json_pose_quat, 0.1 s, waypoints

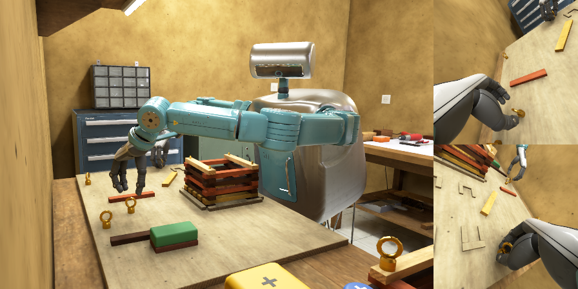R 498 -307 33, 0 0 -100, 76 65 0, 9, tips 16 35 123, 21 59 125, 4 58 125. L 707 95 82, 0 0 -100, -50 87 0, 38, tips 15 -20 124, 21 -73 125, 4 -73 126. Base. Camera 877 891 338, -46 -87 -18, -89 46 1
{"right": {"position": [0.498, -0.307, 0.033], "rotation": [0.003, -0.420, -0.907, 0.000], "gripper": 0.009, "thumb": [0.016, 0.035, 0.123], "index": [0.021, 0.059, 0.125], "middle": [0.004, 0.058, 0.125]}, "left": {"position": [0.707, 0.095, 0.082], "rotation": [0.001, -0.258, 0.966, 0.002], "gripper": 0.038, "thumb": [0.015, -0.020, 0.124], "index": [0.021, -0.073, 0.125], "middle": [0.004, -0.073, 0.126]}, "base": [0.000, 0.000, 0.000]}

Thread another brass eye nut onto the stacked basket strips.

{"right": {"position": [0.499, -0.292, 0.089], "rotation": [0.000, -0.316, -0.949, 0.004], "gripper": 0.000, "thumb": [0.016, 0.046, 0.120], "index": [0.021, 0.051, 0.123], "middle": [0.005, 0.053, 0.123]}, "left": {"rotation": [0.000, -0.266, 0.964, 0.000], "thumb": [0.015, -0.021, 0.124], "middle": [0.004, -0.072, 0.126]}, "base": [0.000, 0.000, 0.001]}
